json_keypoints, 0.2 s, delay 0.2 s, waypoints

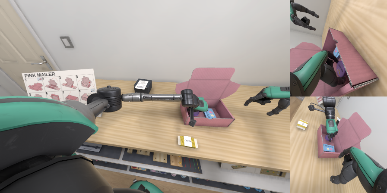R 648 -189 138, 6 9 -99, 10 99 9, 46, tips 15 5 125, 15 89 126, 6 43 74, -10 41 66, -21 39 59. L 586 48 34, 43 26 -87, -53 85 0, 32, tips 15 -14 124, 15 -77 125, 6 -45 62, -10 -42 56, -22 -42 51. Base. Head 35 37. Camera 109 50 496, 60 46 -65, 57 -82 -5
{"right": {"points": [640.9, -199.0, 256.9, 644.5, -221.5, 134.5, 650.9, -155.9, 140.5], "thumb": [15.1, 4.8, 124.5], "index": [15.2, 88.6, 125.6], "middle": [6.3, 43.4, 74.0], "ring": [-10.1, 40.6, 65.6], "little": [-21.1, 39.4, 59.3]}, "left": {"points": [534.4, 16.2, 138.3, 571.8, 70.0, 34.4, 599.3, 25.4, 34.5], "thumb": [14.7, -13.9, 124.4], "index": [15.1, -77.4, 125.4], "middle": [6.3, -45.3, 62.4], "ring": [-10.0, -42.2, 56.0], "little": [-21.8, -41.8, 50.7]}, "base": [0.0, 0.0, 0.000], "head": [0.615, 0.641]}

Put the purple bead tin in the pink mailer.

{"right": {"points": [641.0, -198.5, 257.2, 644.2, -221.4, 134.8, 651.3, -155.2, 140.9], "thumb": [15.1, 4.3, 124.5], "index": [15.3, 89.1, 125.5], "middle": [6.3, 43.9, 73.5], "ring": [-10.2, 40.6, 65.8], "little": [-21.5, 39.4, 58.7]}, "left": {"points": [534.2, 15.6, 123.7, 575.5, 63.2, 19.8, 595.4, 31.3, 19.9], "thumb": [16.0, -25.3, 123.2], "index": [16.2, -65.8, 124.4], "middle": [6.3, -44.5, 63.0], "ring": [-10.2, -42.4, 55.8], "little": [-21.4, -41.8, 51.2]}, "base": [0.0, 0.4, -0.001], "head": [0.612, 0.641]}
